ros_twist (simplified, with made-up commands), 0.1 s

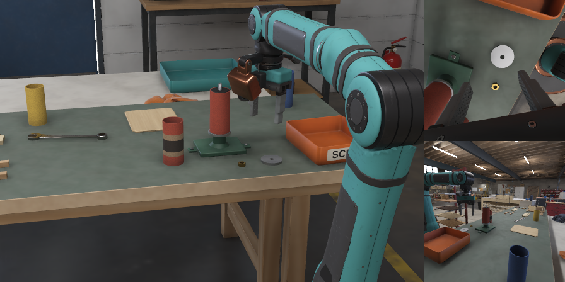R 451 94 1019, 0 0 -100, -72 -69 0, 68. Camera -1025 277 1537, 93 -3 -37, -3 -100 1

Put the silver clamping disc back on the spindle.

twist: {linear: {x: -0.023, y: -0.038, z: -0.159}, angular: {x: 0.00, y: 0.00, z: 0.00}}
gripper: {position: 0.068}
